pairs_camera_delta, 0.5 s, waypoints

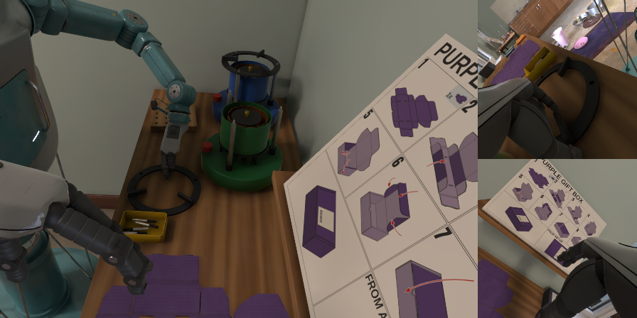R -138 93 285, 20 78 60, 97 -8 -21, 96, tips 15 -12 123, 21 106 124, 4 106 125. L -210 22 1035, -10 77 63, 7 -63 77, 45, tips 15 -6 125, 15 -88 126, 6 -44 74. Base. Camera 710, 10 -77 -63

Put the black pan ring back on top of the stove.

R: position x=+0 y=+0 z=+0 | L: position x=+0 y=+1 z=+1 grip=-6 thumb thumb_x=+0 thumb_y=-4 thumb_z=+0 index index_x=+0 index_y=+4 index_z=+0 middle middle_x=+0 middle_y=+0 middle_z=+0 | base forward=+0 left=+0 turn_left=+0.0
